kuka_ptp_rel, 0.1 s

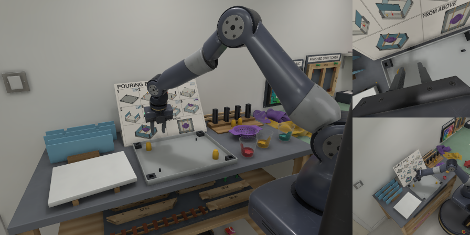R joints -35 50 66 -16 49 47, 584 311 85, 34 -2 -94, -6 -100 0, 36. Torso joints 499. Base. Camera -234 516 443, 89 -31 -34, -35 -94 -4

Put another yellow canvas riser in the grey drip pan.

PTP_REL {A1 2.21, A2 -1.13, A3 2.20, A4 -0.03, A5 -1.23, A6 -0.37}
